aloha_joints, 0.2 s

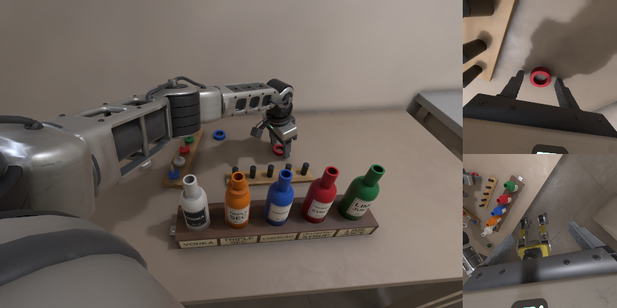R joints 158 26 -125 82 -34 104 -137, 371 -159 1302, 0 0 -100, 0 -100 0, 110. L joints 68 23 -79 41 -103 65 -12, 623 231 801, 18 -10 -98, 49 87 0, 62. Torso joints 422. Base. Head 36 45. Camera 106 48 1297, 57 42 -71, 59 -81 0
[1.195, 0.400, -1.374, 0.717, -1.789, 1.138, -0.215, 0.56, 2.761, 0.459, -2.182, 1.429, -0.590, 1.813, -2.388, 1.00, 0.422, 0.000, 0.000, 0.000, 0.629, 0.785]

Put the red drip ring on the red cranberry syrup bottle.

[1.189, 0.384, -1.373, 0.689, -1.787, 1.127, -0.229, 0.20, 2.760, 0.459, -2.182, 1.428, -0.590, 1.813, -2.388, 1.00, 0.422, 0.000, 0.000, 0.000, 0.627, 0.784]
